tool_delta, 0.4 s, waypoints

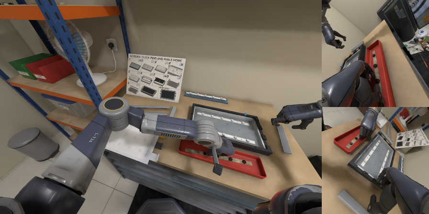R 569 406 300, 21 97 7, -91 18 37, 25, tips 16 19 106, 16 75 108, 6 44 74, -10 40 66, -21 39 60. L 261 505 215, 4 99 14, -100 3 1, 11, tips 17 -29 107, 17 -65 108, 6 -44 72, -10 -40 63, -22 -41 56. Base. Camera 512, 0 68 73, 100 0 0

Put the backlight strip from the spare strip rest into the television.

R494507500500500500494t501507500i500495500m499500500r500500500l500500499 L493498451500500500508t499507500i499492500m500500503r500500503l500501502 B500500500
